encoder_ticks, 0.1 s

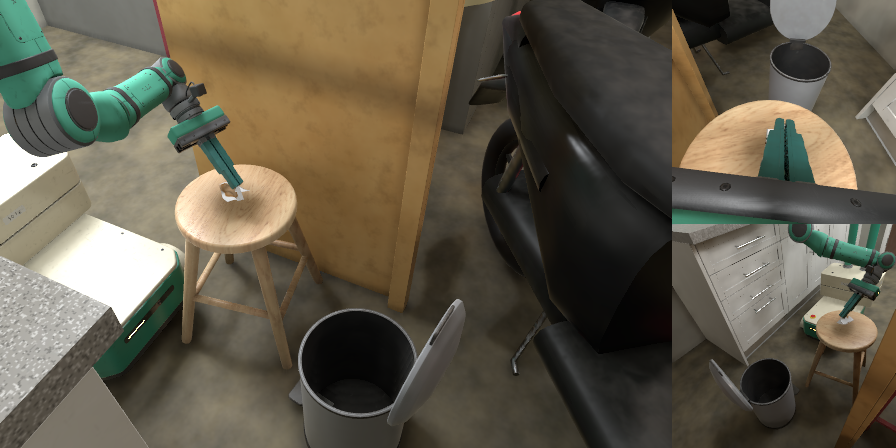R joints 31 29 -142 97 -22 -107 -53, 321 204 533, 74 -25 -63, -32 -95 0, 2. Camera 886 -477 1279, -29 63 -72, 91 43 1
2406,2373,433,3154,1794,826,1447,2

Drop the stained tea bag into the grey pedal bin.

2403,2371,434,3151,1788,820,1448,0
